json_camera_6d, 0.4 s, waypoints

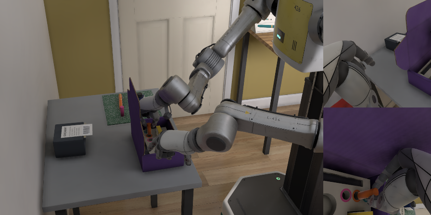R -49 62 1473, 7 64 76, -96 -17 23, 5, tips 16 35 134, 17 64 136, 7 48 71, -11 46 63. L 22 139 1151, -11 57 82, 96 27 -6, 74, tips 9 10 133, 16 -112 134, 7 -47 80, -11 -43 72. Base. Camera 898, 0 -86 -52
{"right": {"position": [-0.049, 0.062, 1.473], "rotation": [-0.278, 0.745, -0.606, -0.958, -0.171, 0.229], "gripper": 0.005, "thumb": [0.016, 0.035, 0.134], "index": [0.017, 0.064, 0.136], "middle": [0.007, 0.048, 0.071], "ring": [-0.011, 0.046, 0.063]}, "left": {"position": [0.022, 0.139, 1.151], "rotation": [0.256, -0.776, 0.576, 0.960, 0.274, -0.058], "gripper": 0.074, "thumb": [0.009, 0.010, 0.133], "index": [0.016, -0.112, 0.134], "middle": [0.007, -0.047, 0.080], "ring": [-0.011, -0.043, 0.072]}, "base": [0.000, 0.000, 0.000]}

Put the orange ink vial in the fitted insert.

{"right": {"position": [-0.050, 0.069, 1.477], "rotation": [-0.291, 0.751, -0.593, -0.955, -0.193, 0.224], "gripper": 0.000, "thumb": [0.017, 0.041, 0.133], "index": [0.018, 0.058, 0.134], "middle": [0.007, 0.048, 0.070], "ring": [-0.011, 0.046, 0.062]}, "left": {"position": [0.022, 0.139, 1.151], "rotation": [0.256, -0.776, 0.576, 0.960, 0.274, -0.058], "gripper": 0.073, "thumb": [0.009, 0.010, 0.133], "index": [0.016, -0.113, 0.135], "middle": [0.007, -0.047, 0.080], "ring": [-0.010, -0.042, 0.072]}, "base": [0.000, 0.000, 0.000]}
